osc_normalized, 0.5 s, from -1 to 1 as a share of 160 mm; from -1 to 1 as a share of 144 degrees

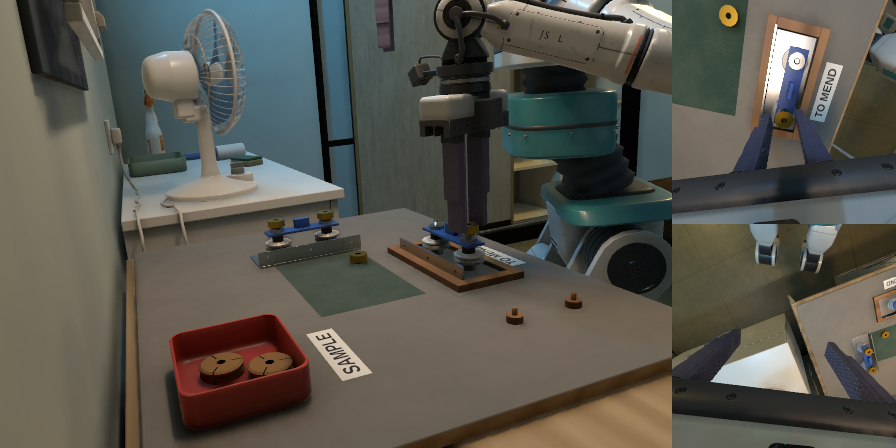R 372 8 353, 0 0 -100, 0 100 0, 128. L 246 464 88, 0 0 -100, -63 -77 0, 35. Base. Camera 295 1189 273, 17 -95 -24, -98 -16 -8

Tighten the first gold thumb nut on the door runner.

[0.000, 0.000, 0.000, 0.000, 0.000, 0.000, -1.00, 0.000, 0.000, 0.000, 0.000, 0.000, -0.080, 1.00, 0.000, 0.000, 0.000]
